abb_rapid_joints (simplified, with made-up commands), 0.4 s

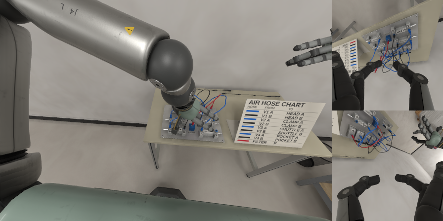R joints 146 59 -136 71 -73 70 -16, 561 -386 1365, 20 76 -62, -69 56 47, 30, tips 0 -25 129, 23 102 129, 0 23 131, -23 102 130. L joints 128 13 -100 129 -64 -1 94, 430 -58 1194, 42 -24 -87, 44 90 -4, 24, tips 0 22 145, 23 -102 129, 0 -20 146, -23 -103 129. Torso joints 832. Base. Head 6 49. Camera 132 5 1555, 65 7 -76, 10 -99 0
T_ROB_R: MoveAbsJ [146.0,59.4,-135.7,71.2,-72.8,70.2,-16.1], v10, fine, tool0;
T_ROB_R: g_MoveTo 30.4;
T_ROB_R: Set_thumb [0.0,-25.1,128.7];
T_ROB_R: Set_index [23.0,102.3,129.3];
T_ROB_R: Set_middle [0.0,23.0,130.5];
T_ROB_R: Set_ring [-23.0,102.3,129.5];
T_ROB_L: MoveAbsJ [128.5,12.8,-99.8,128.8,-64.2,-1.1,93.5], v10, fine, tool0;
T_ROB_L: g_MoveTo 24.1;
T_ROB_L: Set_thumb [0.0,21.8,144.7];
T_ROB_L: Set_index [23.0,-102.4,129.4];
T_ROB_L: Set_middle [0.0,-20.0,146.4];
T_ROB_L: Set_ring [-23.0,-102.8,129.0];
Set_torso [832.1];
Set_base [0.0,0.0,0.0];
Set_head [5.8,49.2];

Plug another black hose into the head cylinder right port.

T_ROB_R: MoveAbsJ [145.7,59.0,-136.2,70.5,-72.7,70.7,-16.6], v40, fine, tool0;
T_ROB_R: Set_thumb [0.0,-25.1,128.9];
T_ROB_R: Set_index [23.0,102.5,129.4];
T_ROB_R: Set_middle [0.0,23.7,130.7];
T_ROB_R: Set_ring [-23.0,101.7,130.3];
T_ROB_L: MoveAbsJ [128.4,12.5,-99.9,128.2,-64.1,-1.0,93.3], v40, fine, tool0;
T_ROB_L: g_MoveTo 24.3;
T_ROB_L: Set_thumb [0.0,21.8,144.6];
T_ROB_L: Set_index [23.0,-101.9,129.6];
T_ROB_L: Set_middle [0.0,-19.9,146.5];
T_ROB_L: Set_ring [-23.0,-102.1,129.1];
Set_base [6.8,-15.1,0.0];
Set_head [5.9,49.1];
